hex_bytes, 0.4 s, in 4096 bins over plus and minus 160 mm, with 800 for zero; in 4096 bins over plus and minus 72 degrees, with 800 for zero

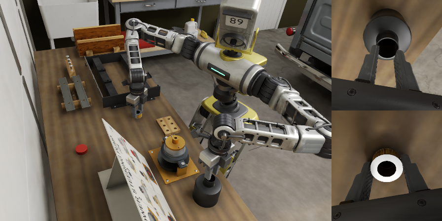R -90 806 979, 0 100 0, 49 0 87, 43. L 195 693 542, 0 100 0, 77 0 63, 24. Base. Camera 828, 4 63 78, 100 -6 0

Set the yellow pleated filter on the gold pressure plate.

7BE7D96F7800800800A56800800800800800800C72800800800
